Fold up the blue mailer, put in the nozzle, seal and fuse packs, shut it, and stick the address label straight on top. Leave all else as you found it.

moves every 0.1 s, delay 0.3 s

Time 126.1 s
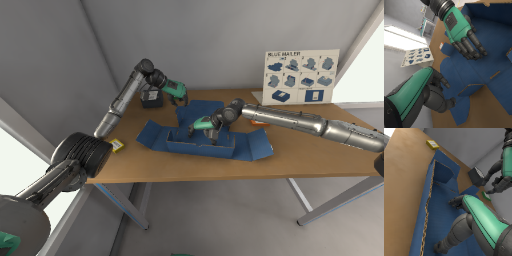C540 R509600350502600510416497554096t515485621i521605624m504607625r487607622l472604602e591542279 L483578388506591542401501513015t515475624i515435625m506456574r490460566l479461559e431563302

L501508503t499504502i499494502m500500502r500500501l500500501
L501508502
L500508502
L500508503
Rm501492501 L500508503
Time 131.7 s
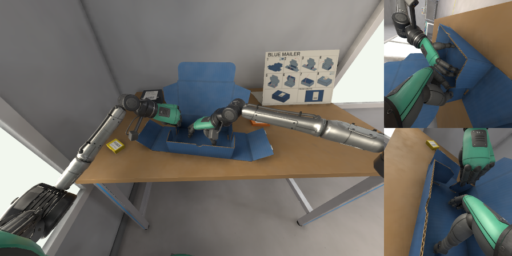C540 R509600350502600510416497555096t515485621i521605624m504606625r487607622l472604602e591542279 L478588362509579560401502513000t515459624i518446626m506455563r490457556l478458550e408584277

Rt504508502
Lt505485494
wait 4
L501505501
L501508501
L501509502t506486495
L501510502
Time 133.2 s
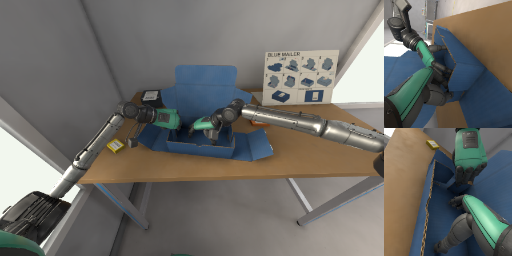C540 R509600350503599510416497555096t515485621i521605624m504607625r487607622l472604602e591542279 L478590360510577562401502513000t515459624i518447625m506455563r490457556l478458550e407585274

L501512502t507485494
Rm501493502
hold
Rt504507501
hold
L500512502
Rt504506501 L500513502
Rm502492501
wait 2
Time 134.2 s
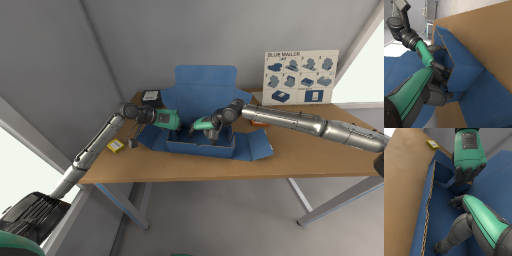C540 R509600350503599510416497555096t514486621i521605624m504607625r487607622l472604602e591542279 L478591360510577563401502513000t515459624i518447625m506455563r490457556l478458550e407585274

Rt504507502 L501513502
Rm502491502
hold
Rt504508502
hold
L500513502
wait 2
Rt504508502
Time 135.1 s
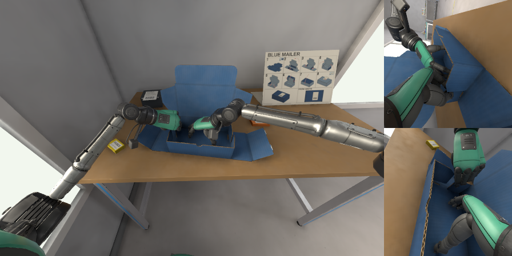C540 R509600350503600510416497555096t514485621i521605624m504607625r487607622l472604602e591542279 L478591360510577563401502513000t515459624i518447625m506455563r490457556l478458550e407585274

L501512503
Rm502491503 L501513503
hold
hold
Rm502490502
L500513503
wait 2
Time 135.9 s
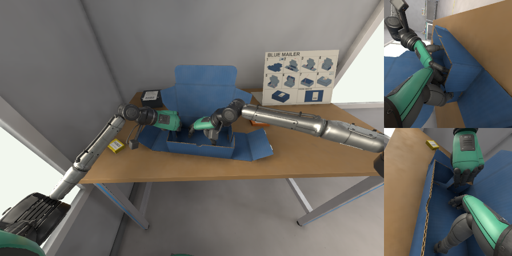C540 R509600350502599510416497555096t514485621i521605624m504607626r487607622l472604602e591542279 L478592360510577563401502513000t515459624i518447625m506455563r490457556l478458550e407586273

hold
L501513503
hold
Lt501485495
hold
Rm503490501 L500513503
Lt504484494
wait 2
L501513504
hold
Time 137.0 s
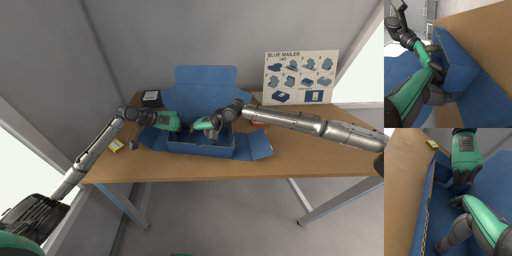C540 R509600350503599510416497555096t514485621i521605624m504606625r487607622l472604602e591542279 L478593360510577562401502513000t513459624i518446625m506455563r490457556l478458550e407586273

hold
Rm502491502
R503523499
hold
hold
Rm501490502
L501513504
hold
hold
Rt505507502
hold
hold
hold
Rm502491502
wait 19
L501513504
hold
hold
hold
Rm502492502
hold
Rm502492503
hold
hold
hold
L501513504
Rm501492501
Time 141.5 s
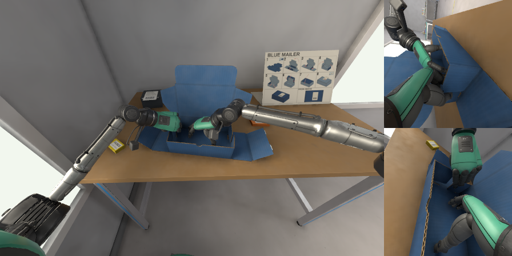C540 R509600350502599510416496555096t514486622i521605624m504606626r487607622l472604602e591542279 L478593360510577563401503513000t513459624i518446625m506455563r490457556l478458550e407586273

hold
hold
hold
hold
hold
L501513504
hold
hold
hold
Rm502492501
hold
hold
hold
hold
hold
hold
Rm502492502
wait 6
R504500500t502515504i500492501m501492501r500496500l500497502
R506477500t501520503i500486501m500489500r500491500l500493504
R506455502t500519502i500485501m500488500r500488500l500491505e510481495 L501512503498500501500
R507444501t499511500i500487501m499489500r500489500l501491504e508475496 L500510502
R511448500500500501500t499509499i500487500m500488500r500488500l501490504e509478494
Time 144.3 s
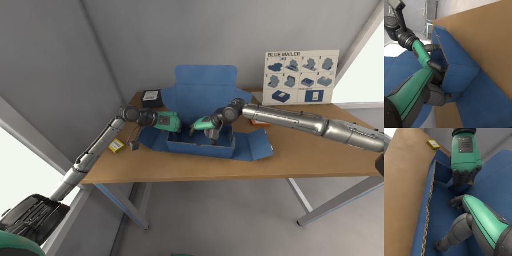C541 R510599349503600508416498554093t516494624i521601625m505602626r487604622l472603603e591542279 L478593360510578562401503513000t512459624i518447625m506455563r490457556l478458550e407586272

R519457500t500507500m500488500r500488500l501491502e512484491 L500511502
R534473498499501503500t500502500i500497500m500494500r500488500l500492501e523493482 L500512502
R549488496499502504500t500503500i500498500m500495500r500495500e532502474
R558496495499503505500t500503500i500497500m500499500r500496500l500496500e534507470
R559497495499503505500t500512499i500492499m500497499l500497500e532508467 L500513502
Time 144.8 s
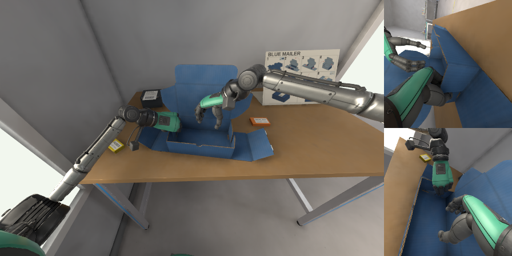C541 R516573348501600509416495555055t515512624i521580625m504584625r487585622l473587609e596532275 L478594360510578562401503513000t512459624i518446625m506455563r490457556l478458550e407586272

R558497495499502505500t500499500i500499500m500499500e528506467
R558497495499502504500t500502500i500499500m500498500
R558500496497502504500t500498500i500502500
R557505496495502504500t500498500i500502500r500501500l500501500
R556512497493502503500t500497500i500503500
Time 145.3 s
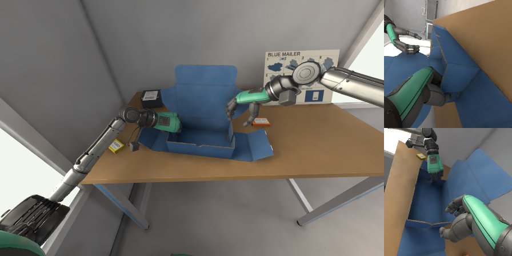C540 R545570344492599509419488558045t515518624i521576625m504580625r487580622l473582609e612534260 L478594360510577562401503513000t512459624i518446625m506455563r490457556l478458550e406586272

R555518497491502502500m500501500 L500512502
R555521497490502502500t500498500e504503492
R553522497490502502500e502502496
R546524498491502502500
R534529499493501501500
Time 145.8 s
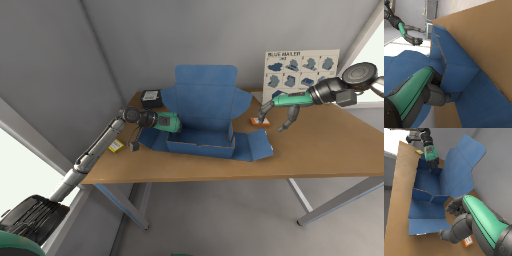C541 R573574341486599500422489562050t515515624i521579625m504580625r487581622l473583609e619538249 L478594360510578562401503513000t512459624i518446625m506455563r490457556l478458550e407586272

R517535501496500500500
R503539502498500500500
R496539502
R496534502
R497521502
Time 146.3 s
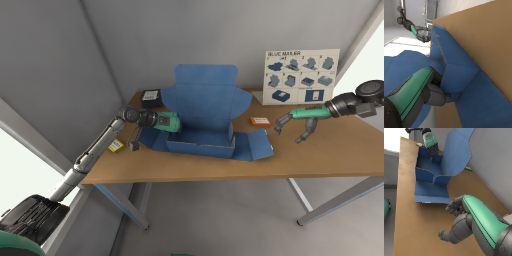C541 R590588339483598489424494564051t515514624i521580625m504580625r487581622l473583609e619541249 L478594360510578562401503513000t512459624i518446625m506455563r490457556l478458550e406586272

R499509502
hold
hold
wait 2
R500502503
R500503503
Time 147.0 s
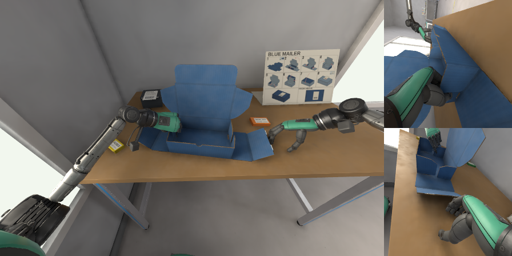C541 R589599339483598489424494565051t515514624i521580625m504580625r487581622l473583609e618546249 L478594360510578562401503513000t512459624i518446625m506455563r490457556l478458550e407586272

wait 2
R486501504501500501500t499504500i500496500m500496500r500496500l500496500e500497501
R472500507503500502500t500509500m500498500r500495500l500495500
R467497507507501504500t501522497i500490499m500495499
R469496505511501506500t502526494i500487498m500494499r500499500l500499500
R474493504514501507500t499495500i500502500m500499500
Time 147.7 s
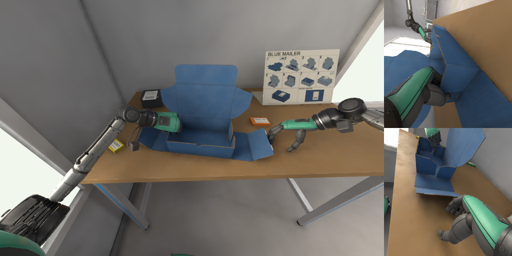C541 R588599340483598489424494565051t515513624i521579625m504580625r487580622l473582609e618546250 L478594360510578562401503513000t512459624i518447625m506455563r490457556l478458550e406586272

R478491502516501508500t499486502m500502501
R482492501517501508500
R485492501518500508500
R486491502518499507500t500496500i500504500m500503500r500502500l500502500
R485490503517496506500m500502500
